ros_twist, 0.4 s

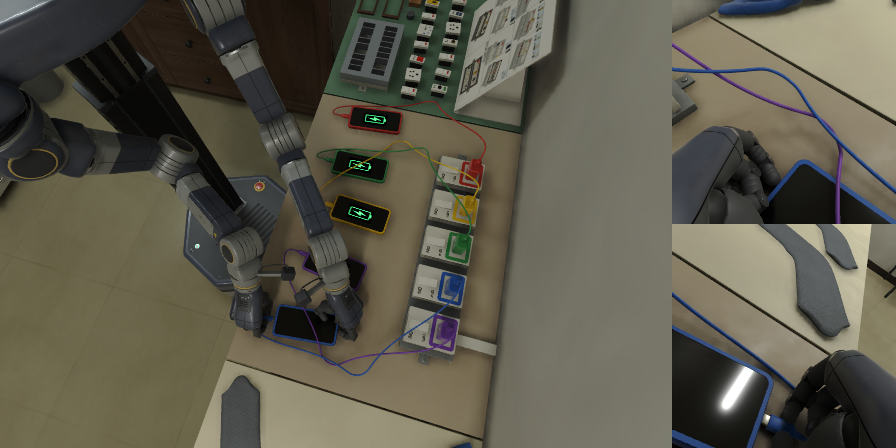R 482 -166 -4, 13 7 -99, 46 -89 0, 0, tips 18 35 106, 19 56 107, 6 46 63, -10 43 56, -22 42 51. L 613 -77 4, -13 -43 -89, -99 -2 16, 21, tips 16 -23 106, 16 -73 108, 6 -44 74, -10 -40 66, -22 -39 59. Base. Camera 708 -115 920, -26 25 -93, 75 66 -4

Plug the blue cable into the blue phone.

right_twist: {linear: {x: 0.005, y: 0.004, z: -0.002}, angular: {x: 0.04, y: -0.08, z: 0.02}}
right_gripper: {position: 0.000}
right_thumb: {thumb_x: 0.000, thumb_y: 0.000, thumb_z: 0.000}
right_index: {index_x: 0.000, index_y: 0.000, index_z: 0.000}
right_middle: {middle_x: 0.000, middle_y: 0.000, middle_z: 0.000}
right_ring: {ring_x: 0.000, ring_y: 0.000, ring_z: 0.000}
right_little: {little_x: 0.000, little_y: 0.000, little_z: 0.000}
left_twist: {linear: {x: -0.001, y: -0.001, z: -0.001}, angular: {x: 0.00, y: 0.00, z: 0.00}}
left_gripper: {position: 0.025}
left_thumb: {thumb_x: 0.000, thumb_y: 0.002, thumb_z: -0.001}
left_index: {index_x: 0.000, index_y: 0.002, index_z: -0.002}
left_middle: {middle_x: 0.000, middle_y: 0.000, middle_z: 0.000}
left_ring: {ring_x: 0.000, ring_y: 0.000, ring_z: 0.000}
left_little: {little_x: 0.000, little_y: 0.000, little_z: 0.000}
cmd_vel: {linear: {x: 0.000, y: 0.000}, angular: {z: 0.000}}
